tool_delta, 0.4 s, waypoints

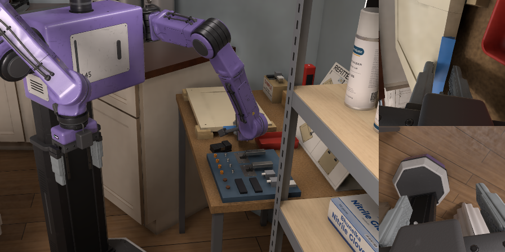R -258 568 915, 0 100 0, -67 0 -74, 94. L 183 730 1477, -13 47 87, 7 88 -47, 25. Base. Camera 1548, 0 44 90, 100 -1 0

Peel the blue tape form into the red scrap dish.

L500500500500500500494 B500500500
